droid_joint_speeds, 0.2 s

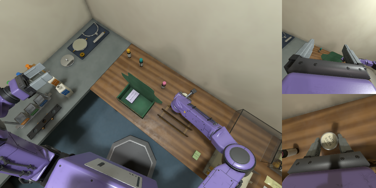R joints 88 35 60 90 28 66 81, 618 -210 56, 55 -19 -82, -33 -94 0, 56. L joints 164 -6 -70 140 142 -127 108, 370 411 464, 92 -39 -7, -33 -86 38, 94. Torso joints 815. Base. Camera 274 -57 958, 28 13 -95, 36 -93 -3

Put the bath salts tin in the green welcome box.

[0.39, 0.29, -0.14, 0.96, -0.20, 0.52, 0.14, 0.43, -0.01, 0.00, 0.01, 0.00, 0.01, 0.01, 0.00, 0.00, 0.000, 0.000, 0.000, 0.00]
